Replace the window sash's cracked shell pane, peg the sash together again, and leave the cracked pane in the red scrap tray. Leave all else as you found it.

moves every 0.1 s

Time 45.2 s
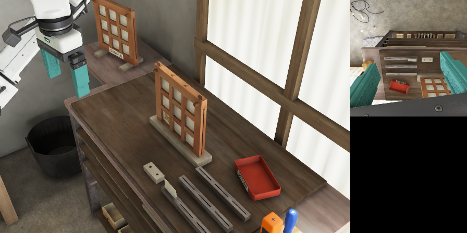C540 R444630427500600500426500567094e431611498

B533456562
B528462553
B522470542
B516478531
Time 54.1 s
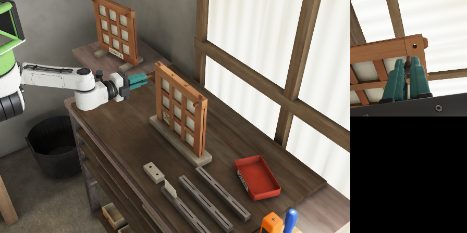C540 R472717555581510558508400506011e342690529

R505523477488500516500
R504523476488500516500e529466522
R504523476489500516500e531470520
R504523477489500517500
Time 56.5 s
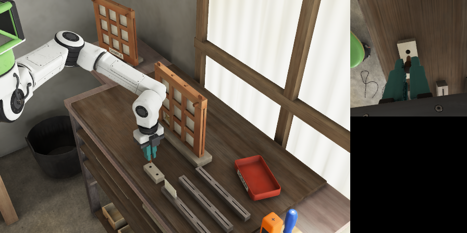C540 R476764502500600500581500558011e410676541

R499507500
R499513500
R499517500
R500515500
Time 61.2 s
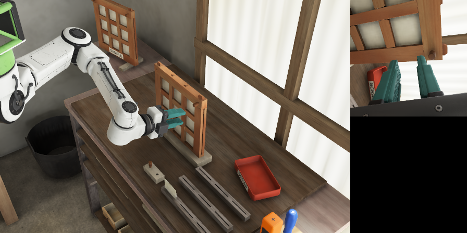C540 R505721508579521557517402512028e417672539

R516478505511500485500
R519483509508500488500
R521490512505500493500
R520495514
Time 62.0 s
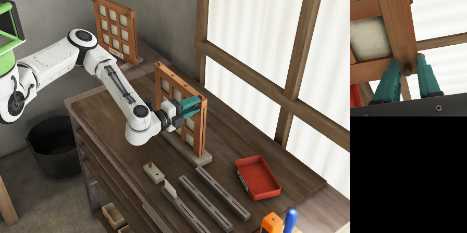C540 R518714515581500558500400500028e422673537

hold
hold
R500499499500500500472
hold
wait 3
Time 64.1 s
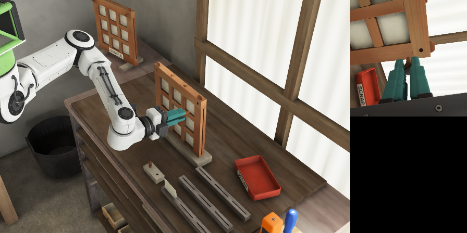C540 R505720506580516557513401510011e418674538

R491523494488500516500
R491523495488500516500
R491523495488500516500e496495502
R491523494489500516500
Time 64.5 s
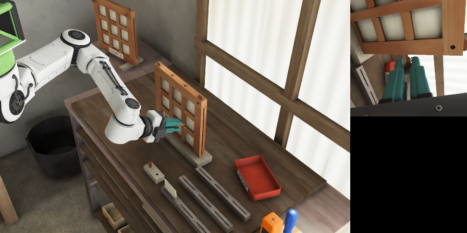C540 R501730504573544552535410526011e416673539

R490523494489500516500
R489523494489500516500
R489522494488500516500
R490522493488500516500
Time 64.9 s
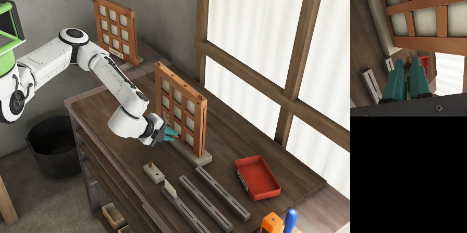C540 R497739502560567543554426539011e415673540

R490521493488500516500
R489521493489500516500
R488521493489501516500e501498500
R488521493488501516500
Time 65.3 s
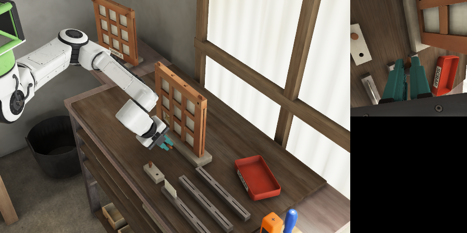C540 R492748499543585531569447549011e415673540

R488521493488500516500
R488521493489500516500
R488520493489500516500
R488519493489500516500
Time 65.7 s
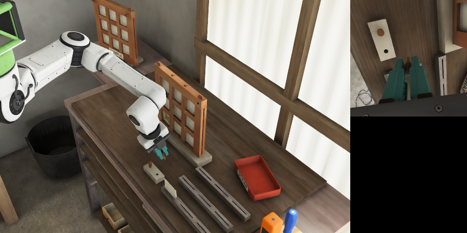C540 R487757496522596515579473556011e415676539

R488519493489500516500
R490516494490500514500
R492513494492500511500
R495507497
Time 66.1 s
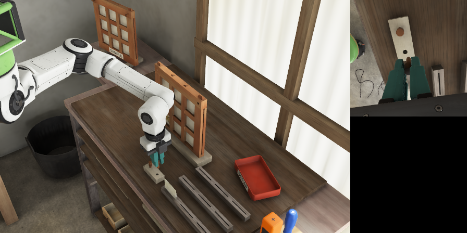C540 R483764493502600501581498558011e417681537

R498502499499500502500
hold
hold
hold
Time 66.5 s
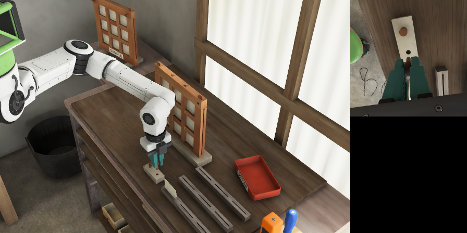C540 R483765493500600500581500558011e417682537

R500507500
R499514501
R499517500
R499516500e500507498
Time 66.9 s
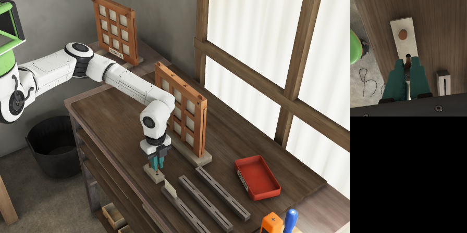C540 R483769493500600500581500558011e417685536

R500515500e501506498
R500512500e501505498
R500508500
R500503500500500500500
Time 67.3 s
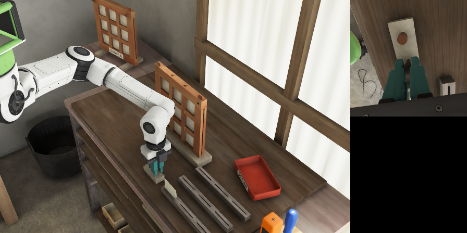C540 R482774493500600500581500558011e418687535

hold
hold
R500499500500500500517
hold
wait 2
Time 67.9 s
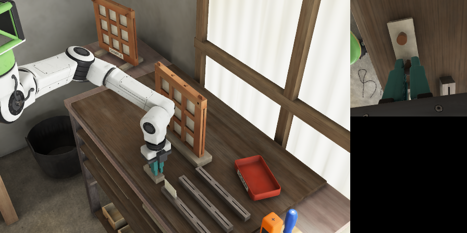C540 R483774493500600500581500558011e417687535

hold
hold
hold
hold
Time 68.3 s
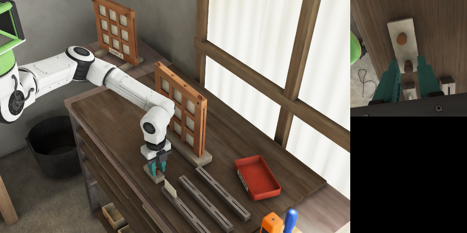C540 R483774493500600500581500558028e418687535

hold
hold
hold
R500490500500500500514
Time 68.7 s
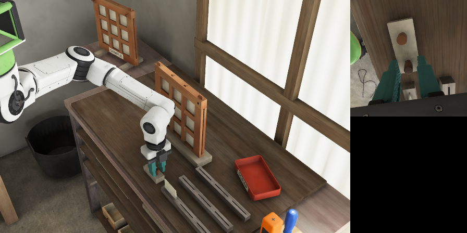C540 R483774493500600500581500558028e418687535

R500478501
R501465506
R501456514e494472509
R502452522e491467510
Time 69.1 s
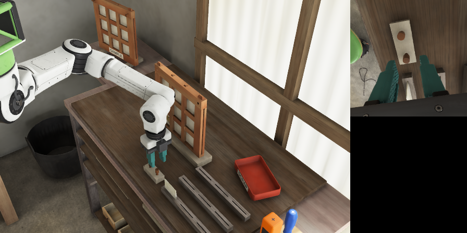C540 R483761496500600500581500558040e416680538

R503450528
R504450530
R504451531
R504451531e489471505
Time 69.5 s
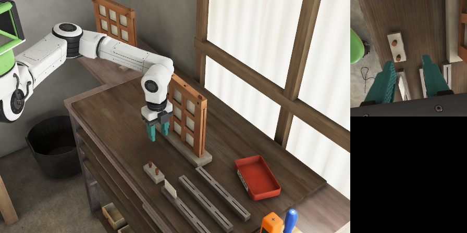C540 R484743506500600500581500558042e410667542

R504450531e490471504
R504450530e491471502
R504451530e492472501
R504452531
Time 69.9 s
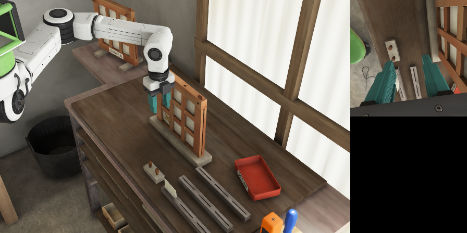C540 R486720521500600500581500558042e407655543

R507452532
R516464531
R525475531e521488493
R532490529e528495491
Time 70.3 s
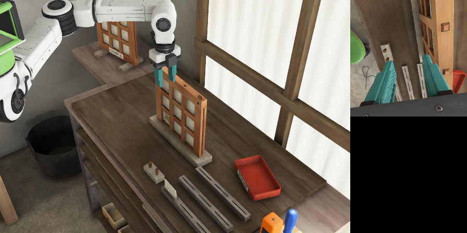C540 R492704534500600499581500558042e410648541

R532502526e532502490
R524516518
R513524510
R505526503
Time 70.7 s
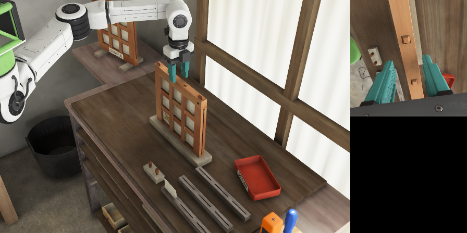C540 R502709542500600499581501558042e420651538

R502522500
R500513499
R500505500
hold
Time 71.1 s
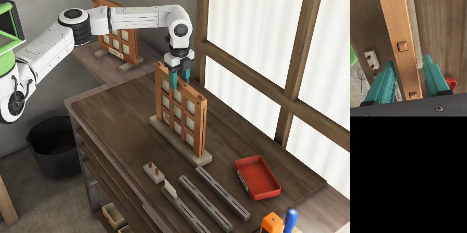C540 R503715542500600500581500558042e420655538

hold
hold
R500499500500500500460
R500499500500500500460
R500499500500500500460
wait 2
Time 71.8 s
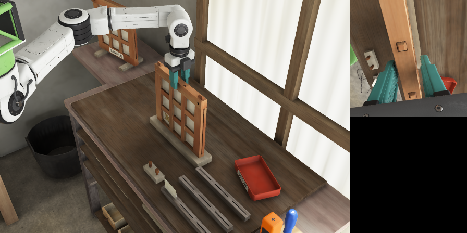C540 R503715543500600500581500558032e420655538

R499500499500500500463
hold
R500500500
hold
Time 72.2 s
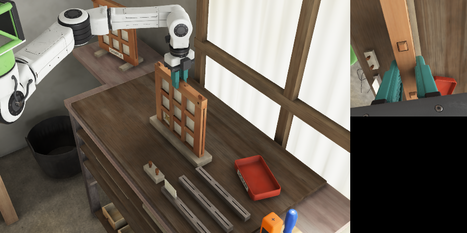C540 R503715543500600500581500558024e420655538

hold
hold
hold
hold
R500492500
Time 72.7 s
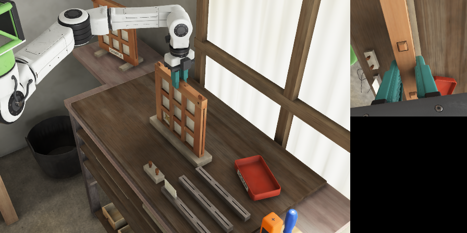C540 R503715542500600500581500558023e420655538

R500484500
R500476500
R499474500e501482498
R499472500
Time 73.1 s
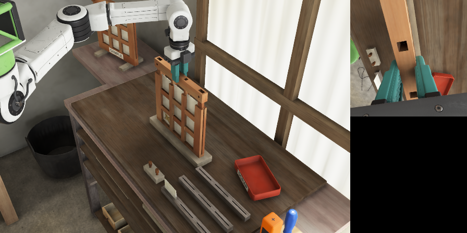C540 R503707543500600499581500558023e420651538

R497474499
R489481497
R480490494
R466499491
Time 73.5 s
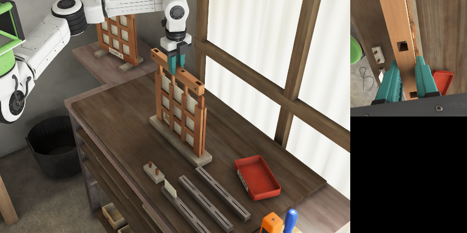C540 R498699541500600500581500558023e416646539

R456506489e457499512
R456519491
R463532494
R470543497
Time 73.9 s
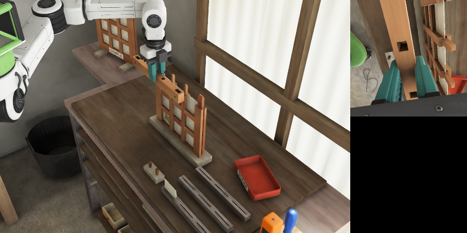C540 R483704538500600500581500558023e399649543

R473548499e475523505
R475550499
R475550499
R475549500
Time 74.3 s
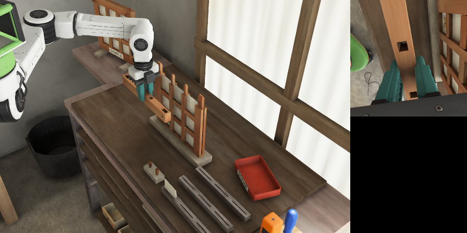C540 R472725538500600500581500558023e389660545

R475550500e477524500
R476550500
R476549499
R476549499
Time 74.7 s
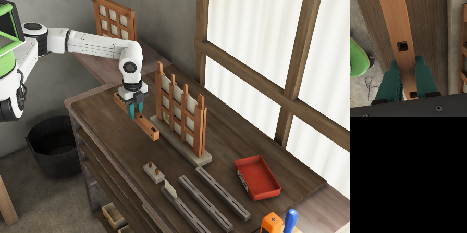C540 R461749538500600500581500558023e380671545

R476549500e481526494
R478549500e485523494
R482546500
R489538499
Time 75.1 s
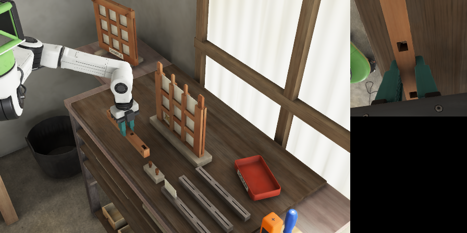C540 R452767537500600500581500558023e374682542

R496527500
R500519500
R500513500
R500507499
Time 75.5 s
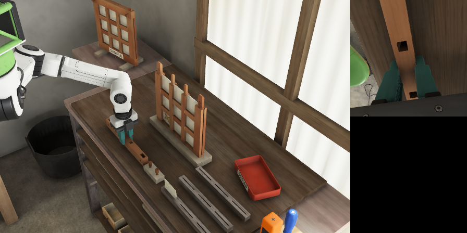C540 R451778538500600500581500558023e374688541

hold
R500500500
hold
hold
R500500500500500500518
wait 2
